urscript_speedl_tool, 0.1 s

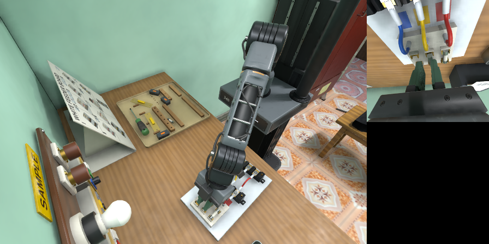R 70 618 258, -23 95 -19, 66 1 -75, 16. Base. Camera 1484, 0 72 70, 100 0 0

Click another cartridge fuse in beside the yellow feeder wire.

speedl(in_tool([0.012, -0.005, 0.004, -0.02, 0.73, -0.08]), a=5)
rq_move(212)
set_base([0.000, 0.000, 0.00])
